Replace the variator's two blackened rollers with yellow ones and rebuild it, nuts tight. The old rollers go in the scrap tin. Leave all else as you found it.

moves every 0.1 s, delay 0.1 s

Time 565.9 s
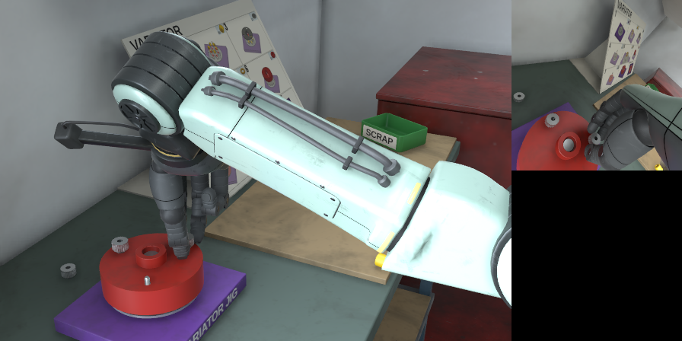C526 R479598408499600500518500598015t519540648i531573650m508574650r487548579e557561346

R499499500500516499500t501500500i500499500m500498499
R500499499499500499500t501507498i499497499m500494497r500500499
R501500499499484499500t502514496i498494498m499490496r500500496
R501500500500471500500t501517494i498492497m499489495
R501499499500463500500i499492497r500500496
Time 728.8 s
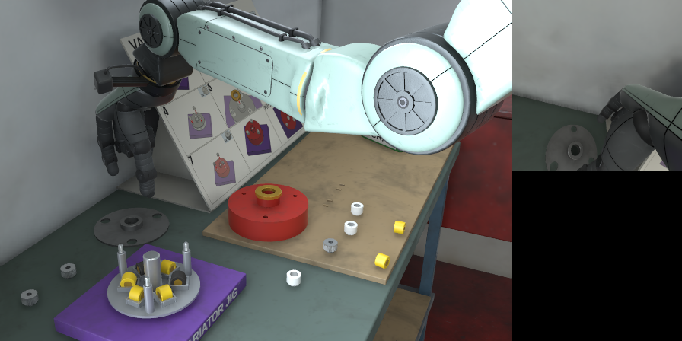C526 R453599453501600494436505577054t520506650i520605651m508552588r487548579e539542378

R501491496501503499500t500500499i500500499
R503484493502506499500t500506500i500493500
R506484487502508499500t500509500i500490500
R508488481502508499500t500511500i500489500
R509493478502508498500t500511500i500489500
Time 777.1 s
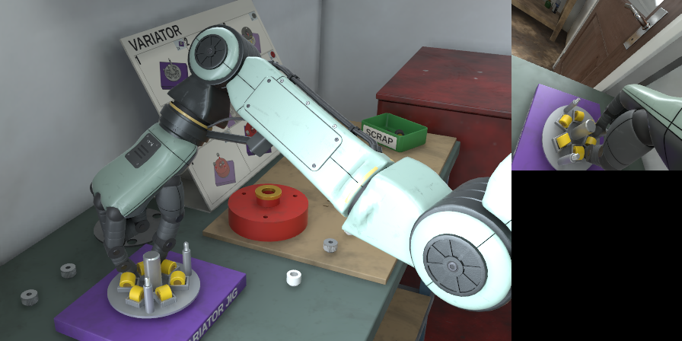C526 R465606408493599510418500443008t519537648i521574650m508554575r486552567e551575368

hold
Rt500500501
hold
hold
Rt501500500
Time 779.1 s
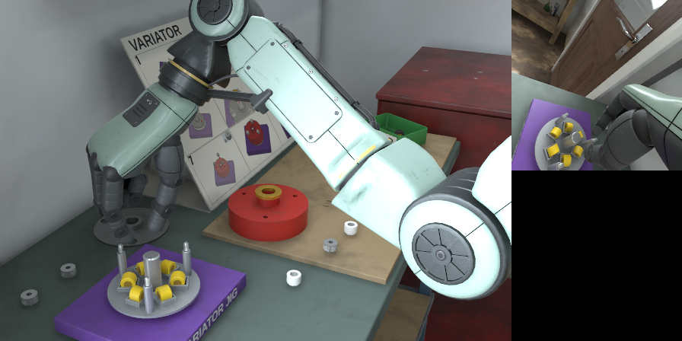C526 R466593406493599510418500443007t519538649i521575650m508552588r487549579e549573370

R500487500e499488501
R500479501e499481501
R500474500e498478502
R500476500e499479501
R500480500e500480500
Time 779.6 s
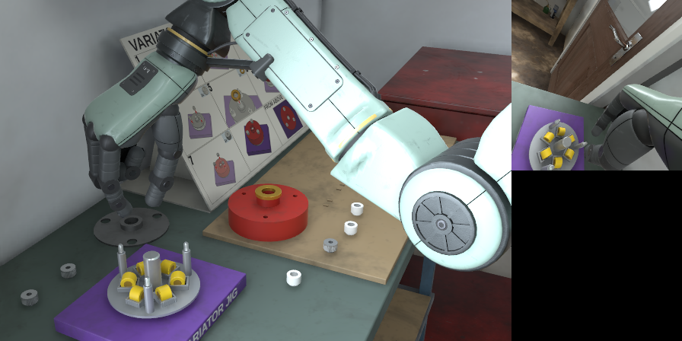C526 R466583407493599510418500443007t519538649i521575650m508552589r487549579e548566371

R500481500e500480500
R500481500e500480500
R500481500e500480500
R500485500e501481499
R500493500e502488498
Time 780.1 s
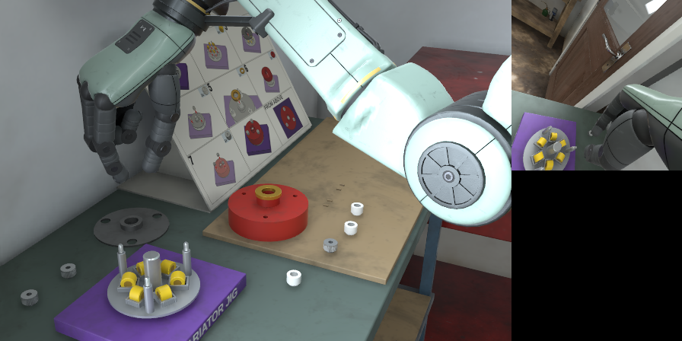C526 R466572407493599510418500443007t519538649i521575650m508552589r487549579e548555371

hold
R500500500
hold
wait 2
Rt500497501i499505501
Rt499483503i498520503
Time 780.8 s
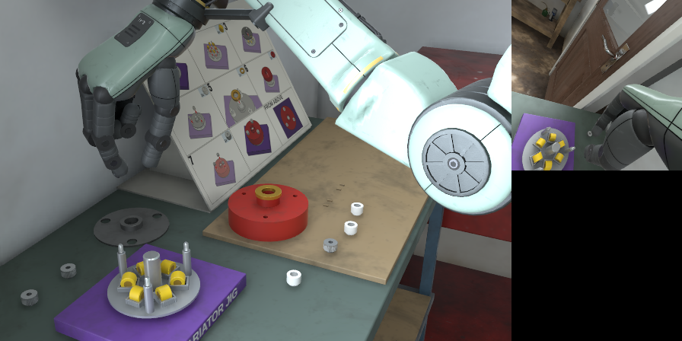C526 R466571407493599510418500443007t519538649i521575650m508552589r487549579e549552370

Rt500465502i499537501
Rt500457498i499542497
Rt501465496i501531495
hold
hold
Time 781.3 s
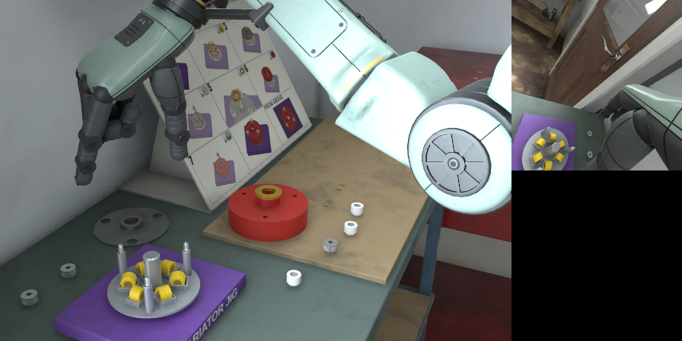C526 R466571407493599510418500443072t519495649i519620650m508552589r487549579e548552370

Ri500501500
hold
hold
Rt500506502i500493502
Rt500510503i500489503m500500498r500500498
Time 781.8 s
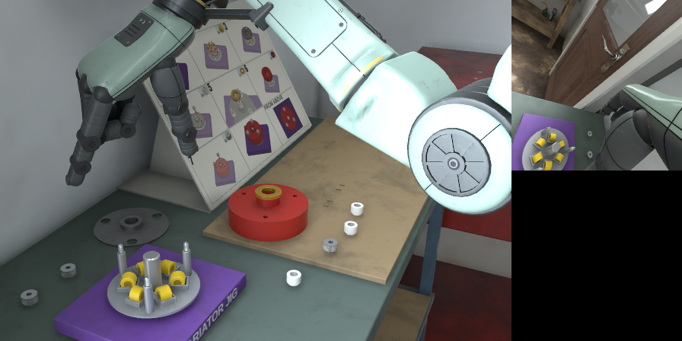C526 R466571407493599510418500443082t520487647i520625648m508552589r487549579e548552370

Rt500505501i500499500m500501500r500500501
Rt500501500i499500500m500500501r500500501
R499502505500503500500t500501500i500498500m500500501r500500501
R496506514499509500500t500499500i500498500
R494509520499513499500t500502500i500495500
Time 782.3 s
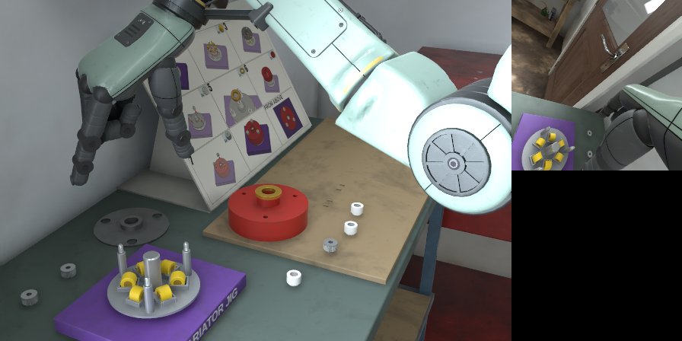C526 R466571407493599510417500445073t520493649i519619650m508552590r487549580e549552370

R493510523499515499500t500504499i500495499
R492510524499515500500t500508499i500491500
R492509523499515501500t500509499i500490500
R493510523500515500500t500510500i500490498
R493510524500515500500t500509499i500489492
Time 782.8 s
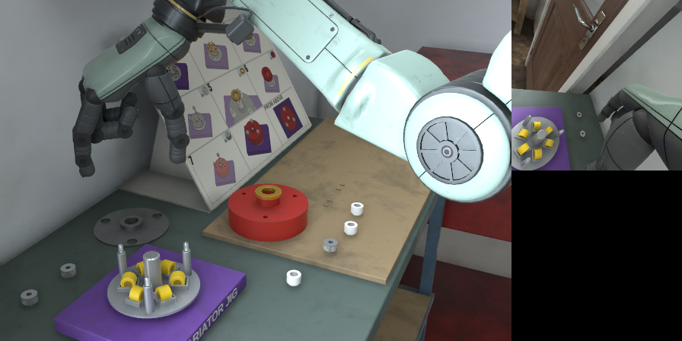C526 R462577420497600508405500469059t520502649i520608650m508552589r487549580e548550373

R493510524500516501500t500510495i501490487
R493510524500516501500t500511487i502490483
R493510524499515500500t501511483i502491488
R493510524499515501500t502508485i501496494
R493511523500515501500i500497498
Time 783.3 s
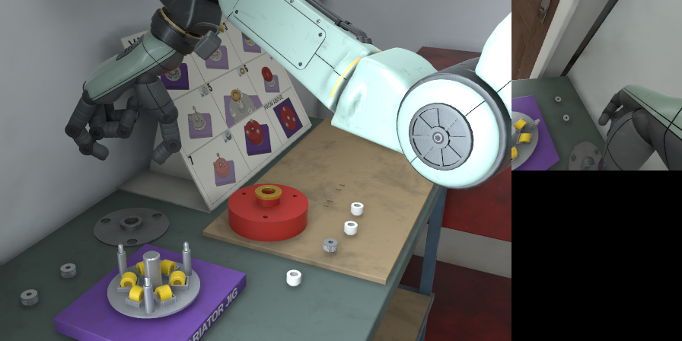C526 R458583433500600506400500498033t521519637i522589632m508552589r487549580e547548376

R493511522500516501500t501505497
R493511520500516501500i500498500
R494514518500515501500
R495515516500515501500t499498501i500499500
R496517514500515501500t500501500
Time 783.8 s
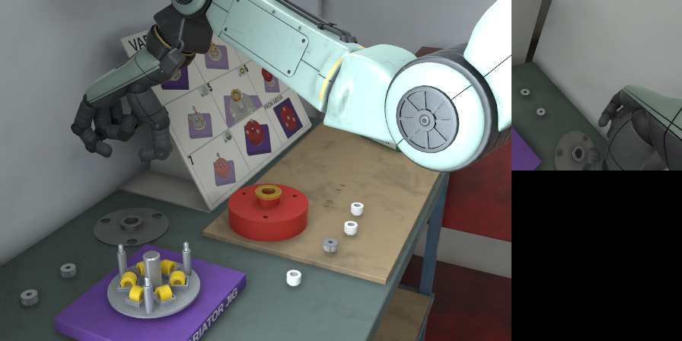C526 R455589445501600504404499527024t522526629i522586631m508552589r487549580e544545378

R496518512500515501500
R497520509500515501500
R498522506500515501500
R499524504500516501500
R499525502500516501500
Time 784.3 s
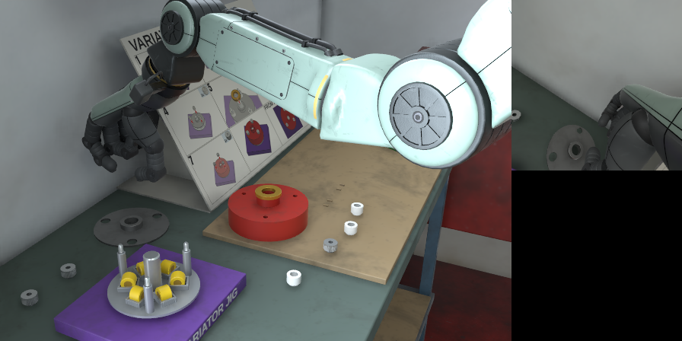C526 R453600451500600502416499554023t522527629i522586630m508552589r487549580e543545378

R499527500500515501500
R499525499500514501500
R500521500500512501500
R500514500500508501500
R500506499
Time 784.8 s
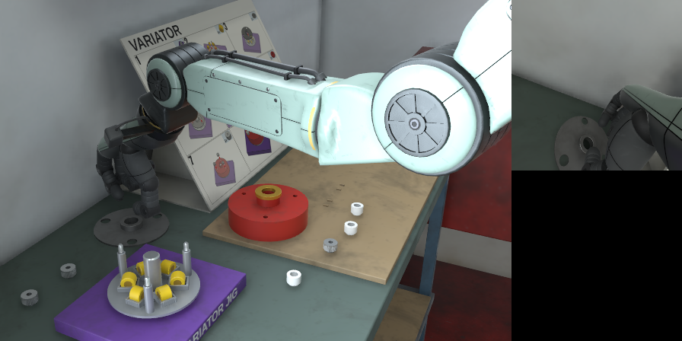C526 R453613452499600501433499575023t522527629i522586630m508552589r487549580e541545375

R500501499501501500500
hold
R500500500
R500502500
R500505500
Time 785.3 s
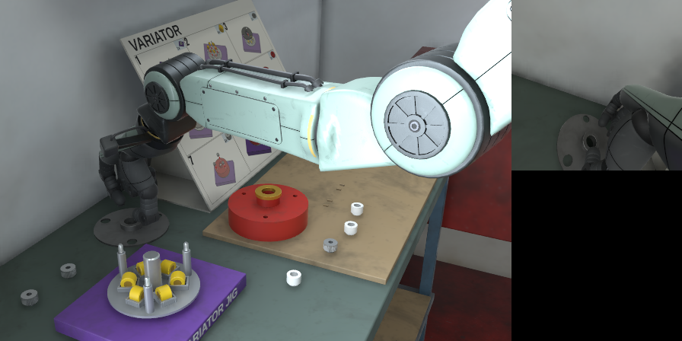C526 R453615452499600502436498577023t522527629i522586630m508552589r487549580e541545375

R500508500
R500511500
R500511500
R501509500
R500506500
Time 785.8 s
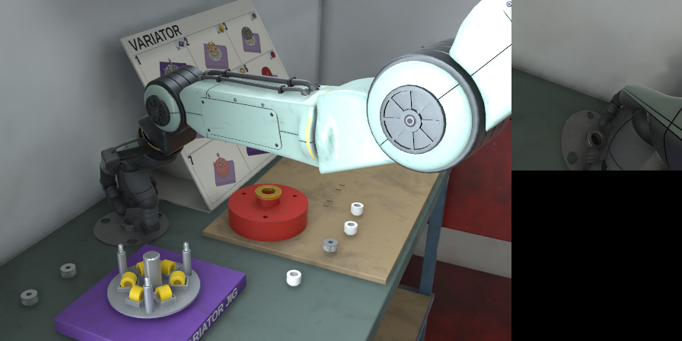C526 R453619452499600501436498577023t522527629i522586630m508552589r487549580e540544376

hold
hold
Rt500501500i500499500
Rt500505500i500495500
hold
Ri500495500
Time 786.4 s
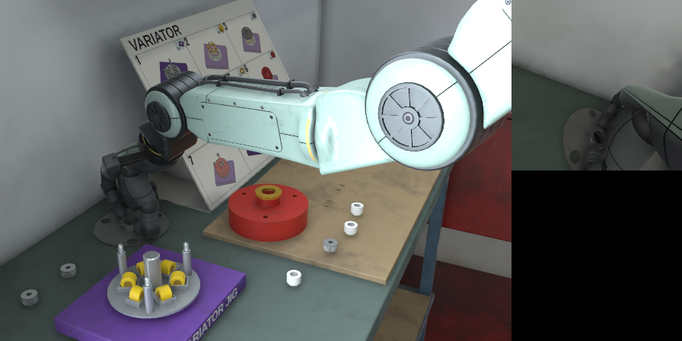C526 R453621452499600501436498577019t522529629i523583630m508552589r487549580e540544376

Ri500495500
Rt500501499i500497499
Rt501507497i502491496m500500497r500500497
Rt502514494i503486493m500500496r500500496
Rt502516494i503485493
Rt502518494i503483493m500500496r500500497
R500500500m500500496r500500497
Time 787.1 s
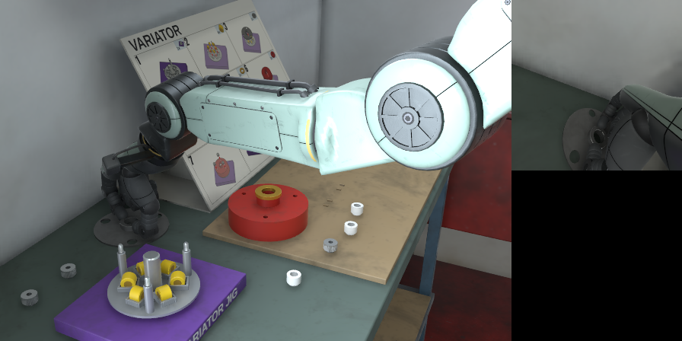C526 R453621452499600501436498577015t522532628i524579629m508552586r487549576e540544376

Rm500500496r500500497
Rm500500496r500501497
Rm500500496r500501497
hold
Ri502482492m500501497r500501497
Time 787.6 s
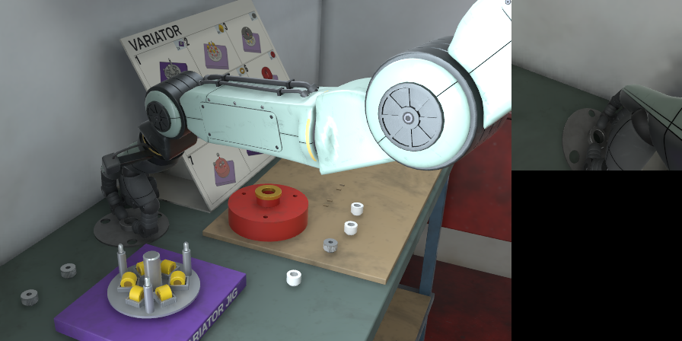C526 R453621452499600501436498577014t523532629i524579630m508552580r487550572e540544376

hold
R500500500
Rm500501499r500501498
R500498500
R500494500
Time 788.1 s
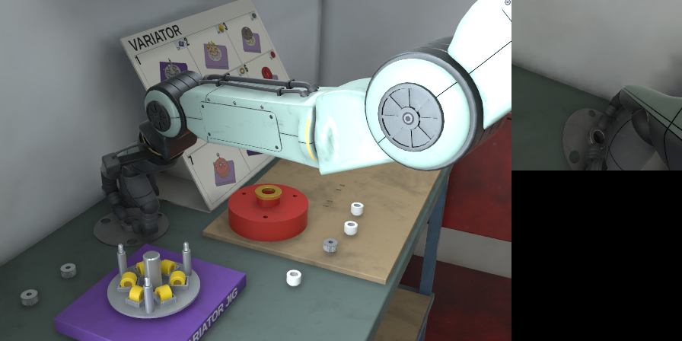C526 R453621452499600501436498577015t522532629i523579630m508554576r486551568e540544376

R500490500
R500487500
R500486500
R500491500
hold
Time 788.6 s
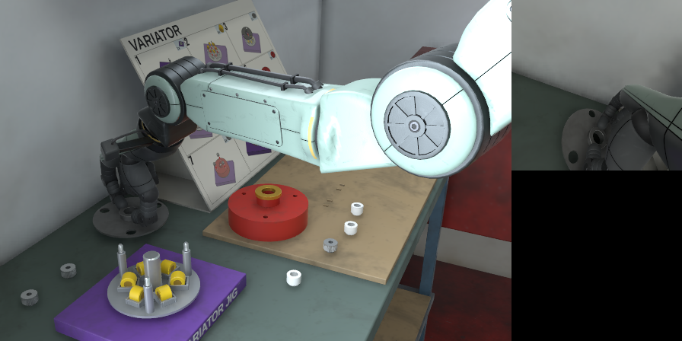C526 R453615452499600502436498577015t523532629i523579631m508554576r486551567e541545375

hold
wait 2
R500498500
hold
R499498501
hold
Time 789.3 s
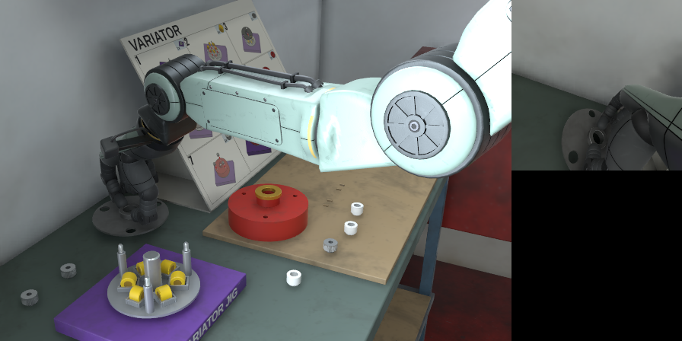C526 R453615452499600502436498577015t523532629i523579631m508554576r486551567e541545375

R500498500
R501499499
hold
R500496500
R500491500
